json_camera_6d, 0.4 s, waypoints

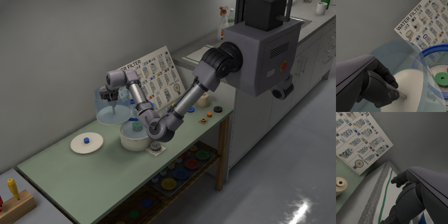R 365 -310 2059, 9 60 80, -70 -53 48, 96, tips 15 -12 123, 26 105 124, 5 106 125, -16 106 122, -40 102 103. L -273 -43 1692, 1 82 58, 52 49 -70, 3, tips 15 -36 124, 21 -54 126, 5 -54 125, -12 -43 56, -28 -40 51. Base. Camera 1245, -3 -82 -57
{"right": {"position": [0.365, -0.310, 2.059], "rotation": [-0.709, 0.599, -0.373, -0.700, -0.531, 0.478], "gripper": 0.096, "thumb": [0.015, -0.012, 0.123], "index": [0.026, 0.105, 0.124], "middle": [0.005, 0.106, 0.125], "ring": [-0.016, 0.106, 0.122], "little": [-0.040, 0.102, 0.103]}, "left": {"position": [-0.273, -0.043, 1.692], "rotation": [0.851, -0.307, 0.426, 0.525, 0.488, -0.698], "gripper": 0.003, "thumb": [0.015, -0.036, 0.124], "index": [0.021, -0.054, 0.126], "middle": [0.005, -0.054, 0.125], "ring": [-0.012, -0.043, 0.056], "little": [-0.028, -0.040, 0.051]}, "base": [0.000, 0.000, 0.000]}

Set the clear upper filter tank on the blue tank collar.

{"right": {"position": [0.365, -0.310, 2.059], "rotation": [-0.709, 0.598, -0.375, -0.700, -0.531, 0.477], "gripper": 0.096, "thumb": [0.015, -0.012, 0.123], "index": [0.026, 0.105, 0.124], "middle": [0.005, 0.106, 0.125], "ring": [-0.016, 0.106, 0.122], "little": [-0.040, 0.102, 0.103]}, "left": {"position": [-0.202, -0.089, 1.764], "rotation": [0.751, -0.392, 0.532, 0.660, 0.435, -0.612], "gripper": 0.000, "thumb": [0.017, -0.050, 0.119], "index": [0.020, -0.045, 0.122], "middle": [0.005, -0.049, 0.122], "ring": [-0.012, -0.042, 0.056], "little": [-0.028, -0.040, 0.051]}, "base": [0.000, 0.000, 0.000]}
